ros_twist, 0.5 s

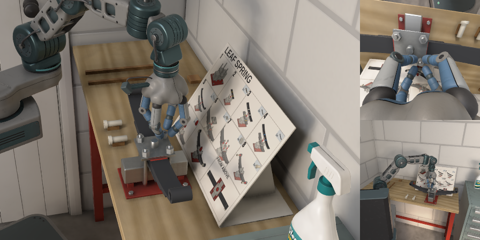R 315 -447 138, 0 0 -100, 88 47 -1, 22, tips 0 -20 158, 20 0 158, 0 21 158, -21 0 158. Base. Camera -388 -1307 913, 55 62 -56, 77 -64 5

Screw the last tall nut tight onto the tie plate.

twist: {linear: {x: -0.001, y: 0.000, z: -0.008}, angular: {x: 0.01, y: 0.00, z: 1.92}}
gripper: {position: 0.023}
thumb: {thumb_x: 0.000, thumb_y: 0.000, thumb_z: 0.000}
index: {index_x: 0.000, index_y: 0.000, index_z: 0.000}
middle: {middle_x: 0.000, middle_y: 0.000, middle_z: 0.000}
ring: {ring_x: 0.000, ring_y: 0.000, ring_z: 0.000}
cmd_vel: {linear: {x: 0.000, y: 0.000}, angular: {z: 0.000}}
